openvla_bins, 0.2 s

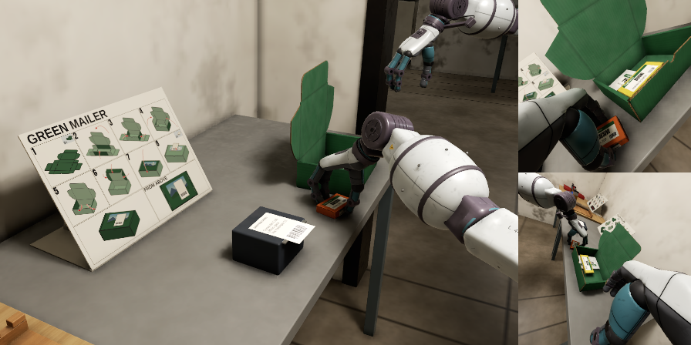R 456 -269 1484, -1 90 43, -92 16 -35, 80, tips 21 8 153, 29 109 155, 6 108 154. L 192 71 1219, -3 90 44, 75 31 -59, 51, tips 21 -22 153, 30 -93 155, 6 -93 154. Base. Camera 596, 0 -91 -42

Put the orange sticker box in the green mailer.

128 128 128 128 128 128 172 128 128 128 128 128 128 128 128 128 128 111 120 128 128 128 77 128 128 128 128 128 128 128 128 128 128 128 128
